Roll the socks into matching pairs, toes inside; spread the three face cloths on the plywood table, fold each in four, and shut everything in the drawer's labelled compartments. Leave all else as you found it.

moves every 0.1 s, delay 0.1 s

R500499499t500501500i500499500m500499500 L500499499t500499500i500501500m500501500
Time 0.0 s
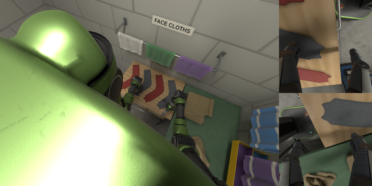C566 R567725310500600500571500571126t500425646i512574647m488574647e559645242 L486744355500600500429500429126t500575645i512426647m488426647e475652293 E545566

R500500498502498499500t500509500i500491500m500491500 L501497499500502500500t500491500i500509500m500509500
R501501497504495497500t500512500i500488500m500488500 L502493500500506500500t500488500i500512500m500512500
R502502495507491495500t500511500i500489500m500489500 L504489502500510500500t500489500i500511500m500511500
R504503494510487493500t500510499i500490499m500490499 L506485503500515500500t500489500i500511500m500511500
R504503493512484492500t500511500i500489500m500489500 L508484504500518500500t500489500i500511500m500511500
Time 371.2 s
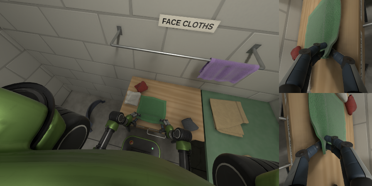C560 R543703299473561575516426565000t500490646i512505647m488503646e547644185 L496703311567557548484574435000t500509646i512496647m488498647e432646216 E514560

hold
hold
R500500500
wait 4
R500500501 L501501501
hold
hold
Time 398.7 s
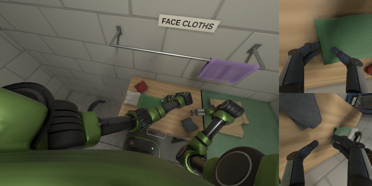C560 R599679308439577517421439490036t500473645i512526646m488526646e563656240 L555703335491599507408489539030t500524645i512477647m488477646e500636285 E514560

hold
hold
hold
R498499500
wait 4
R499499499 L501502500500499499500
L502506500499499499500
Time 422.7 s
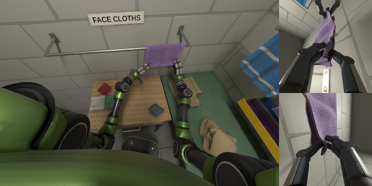C560 R564620379471423557508439422000t500491647i512507648m488506648e563655249 L518621375580457542492561579000t500508647i512494648m488496647e452656258 E514560

R502505481504503500500 L500504486503502498500
R502506480504503499500 L500505485504502498500
R502507478502503498500 L500506485502503498500
R501507477499503498500 L499507485499503498500
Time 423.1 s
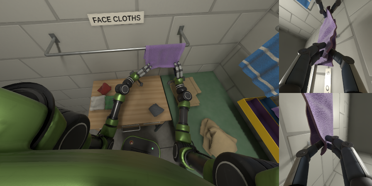C560 R564621370473421555505441419000t500491647i512507648m488506648e561655241 L517622367580454539494559581000t500508647i512494648m488496647e450656250 E514560

R499508475496504498500 L497508484496504498500
R497510474495504497500 L496508484495505498500
R496511473495504497500 L495509484495505498500
R495511473495504497500 L494510485495505498500
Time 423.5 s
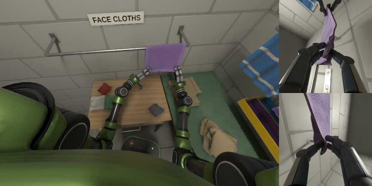C560 R565624368473423558501440420000t500491647i512507648m488506648e560656236 L518625367580453537499560580000t500508647i512494648m488496647e449656250 E514560

R495511473494504497500 L494511486494505498500
R494511474493504497500 L494510487493505499500
R494511475491504498500 L495510487491505499500
R493510475490504499500 L495509488490505499500
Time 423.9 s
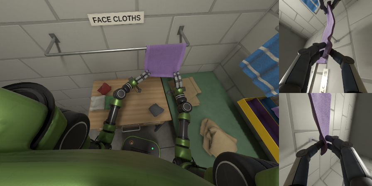C560 R563628355473428564495434425000t500491646i512507648m488506648e557656221 L515628358581454536504566575000t500508647i512494648m488496647e448655242 E514560

R493509475489505499500 L495509488489505499500
R493509476489505499500 L494509489488505499500
R494508477489504499500 L495508490489505499500
R494507479490504499500 L496507491489504499500
